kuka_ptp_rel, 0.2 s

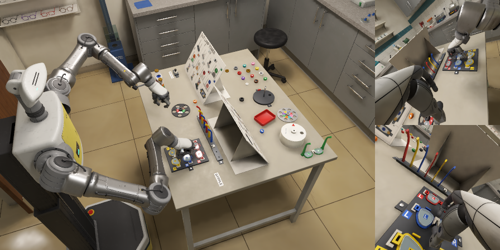R joints 52 26 -77 101 18 -85 91, 617 -2 20, 0 -1 -100, 100 -7 0, 14, tips 16 29 123, 18 72 123, 7 47 73, -11 44 64. L joints 57 81 -74 126 64 -36 24, 570 271 153, 0 -1 -100, -72 70 0, 15, tips 16 -29 122, 18 -72 123, 7 -47 80, -11 -44 71. Torso joints 811. Base. Camera 411 -930 1298, 16 65 -74, 95 -31 -7

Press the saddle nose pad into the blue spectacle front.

R: PTP_REL {A1 0.12, A2 0.01, A3 0.13, A4 0.17, A5 0.15, A6 -0.21, A7 -0.06}
R: GRIP(13.6)
R: SET_middle({middle_x 0.0, middle_y 0.7, middle_z 3.0})
R: SET_ring({ring_x 0.1, ring_y 0.0, ring_z 3.2})
L: GRIP(14.7)
